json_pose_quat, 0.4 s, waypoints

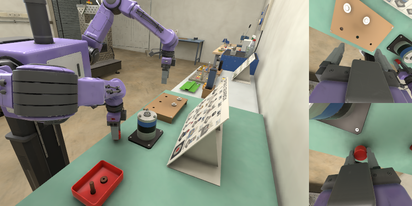R 326 -23 30, 0 0 -100, 21 -98 0, 38. L 491 310 197, 0 0 -100, 0 -100 0, 94. Base. Camera 562 -557 488, -12 88 -46, 98 17 7
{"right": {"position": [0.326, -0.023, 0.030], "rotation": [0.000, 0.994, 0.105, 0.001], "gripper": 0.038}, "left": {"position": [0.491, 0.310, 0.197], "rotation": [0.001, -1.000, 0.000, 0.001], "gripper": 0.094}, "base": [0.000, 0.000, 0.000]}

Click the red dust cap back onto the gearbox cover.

{"right": {"position": [0.378, -0.002, 0.162], "rotation": [0.000, 0.994, -0.111, 0.001], "gripper": 0.000}}
